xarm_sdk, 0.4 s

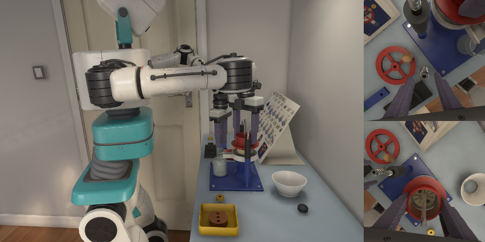R 486 18 165, 0 0 -100, 51 -86 0, 71. L 429 176 90, 0 0 -100, -65 -76 0, 46. Base. Camera 186 -839 495, 6 96 -27, 99 -8 -6
right.set_servo_cartesian([486.0, 17.9, 164.9, 179.9, 0.1, 30.4])
right.set_gripper_position(473)
left.set_servo_cartesian([429.3, 176.4, 90.3, -179.9, 0.1, -40.5])
left.set_gripper_position(305)
base.move(0.0, 0.0, 0.0)

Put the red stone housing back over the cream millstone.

right.set_servo_cartesian([486.1, 17.7, 159.9, 179.8, 0.1, 30.4])
right.set_gripper_position(407)
left.set_servo_cartesian([429.2, 176.5, 90.3, -179.9, 0.1, -40.5])
